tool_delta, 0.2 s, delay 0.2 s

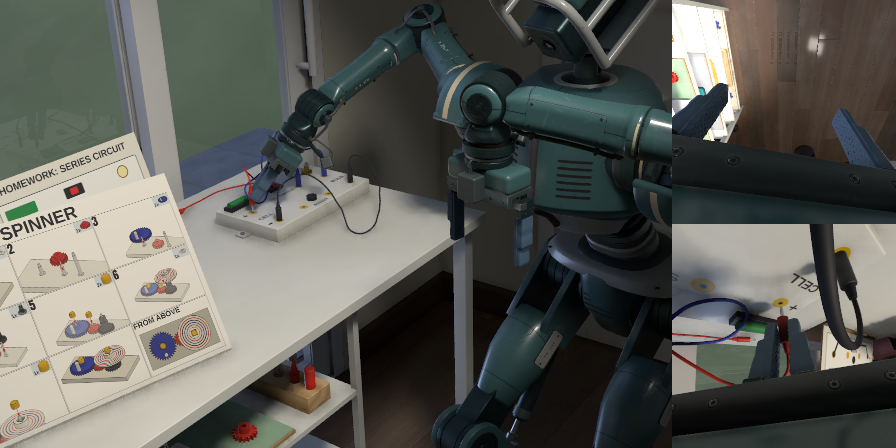R -210 763 1851, -62 77 -15, 22 -1 -98, 11. L 174 608 1244, 0 100 0, 63 0 -78, 110. Base. Camera 1615, -3 41 91, 100 6 0

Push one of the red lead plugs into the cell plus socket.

R507500509500500500490 L500500500 B500500500
